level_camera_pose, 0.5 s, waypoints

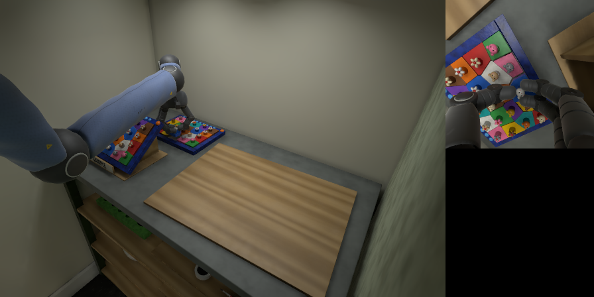R -183 515 940, 0 100 0, -94 1 -33, 4, tips 0 -17 158, 15 10 159, -15 10 160. Base. Camera 563, 1 54 84, 100 -2 0
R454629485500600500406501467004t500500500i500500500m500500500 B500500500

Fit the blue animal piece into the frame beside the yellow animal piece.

R454630485500600501406501467000t500502499i500498499m500498499
